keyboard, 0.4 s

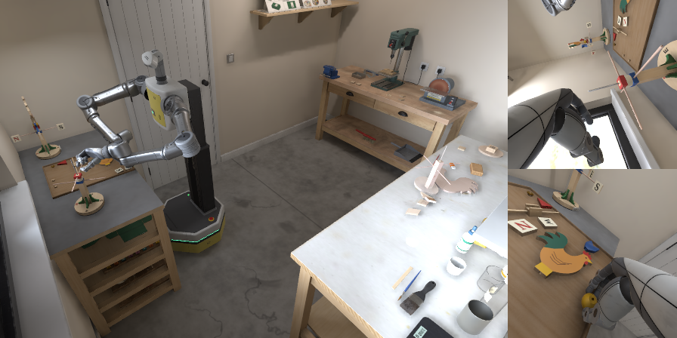R -922 1191 1769, 0 100 0, -70 0 71, 24, tips 15 30 134, 25 71 136, 6 71 135, -11 44 67. L -869 887 1215, -64 37 -67, 75 12 -65, 13, tips 16 -31 122, 18 -71 124, 7 -47 80, -11 -44 71. Base. Camera 2081, 0 59 81, 100 0 0

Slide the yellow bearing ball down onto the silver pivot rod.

R> r31 w1 x15 ring 0 1 -4
